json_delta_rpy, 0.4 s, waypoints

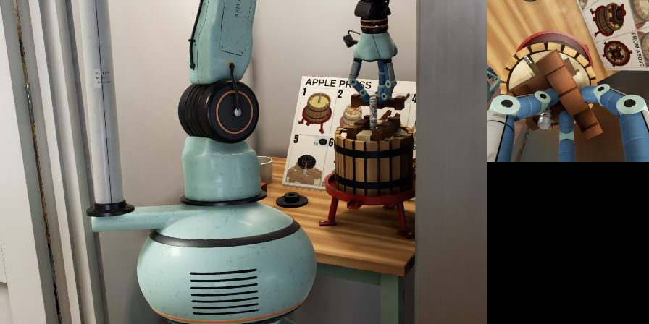R 241 -343 1007, 7 -3 -100, 5 -100 3, 27, tips 0 -20 146, 22 13 147, -17 8 145. Base. Camera -1533 -68 1423, 95 2 -30, 0 -100 -6

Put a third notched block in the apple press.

{"arm": {"position": {"x": -7.8, "y": -0.5, "z": -10.4}, "rotation": {"roll": -0.3, "pitch": 0.3, "yaw": 0.0}, "grip": 0.08, "thumb": {"thumb_x": 0.0, "thumb_y": 3.4, "thumb_z": -0.6}, "index": {"index_x": -9.5, "index_y": -5.3, "index_z": -3.6}, "middle": {"middle_x": 3.4, "middle_y": -0.4, "middle_z": -0.9}}, "base": {"forward": -0.3, "left": 0.0, "turn_left": 0.0}}
